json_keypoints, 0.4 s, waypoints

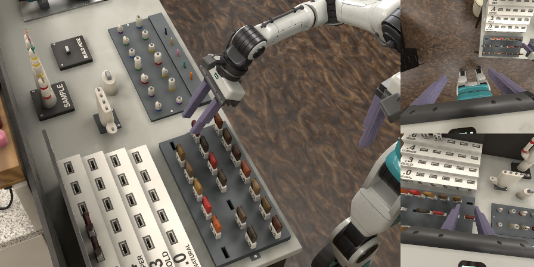R 413 -491 897, 53 -9 -84, -18 -98 0, 43. L 372 12 1297, 0 0 -100, 0 -100 0, 128. Camera 869 206 1991, -33 -48 -81, -83 56 1
{"right": {"points": [349.3, -479.5, 997.7, 418.6, -459.7, 896.7, 407.3, -521.5, 896.5]}, "left": {"points": [372.3, 12.4, 1417.5, 372.2, -61.6, 1297.5, 372.1, 86.4, 1297.4]}}

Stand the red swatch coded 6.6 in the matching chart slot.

{"right": {"points": [329.6, -487.7, 988.5, 398.1, -468.5, 886.9, 386.7, -530.3, 887.0]}, "left": {"points": [372.2, 12.2, 1417.4, 372.2, -61.8, 1297.4, 372.3, 86.2, 1297.4]}}
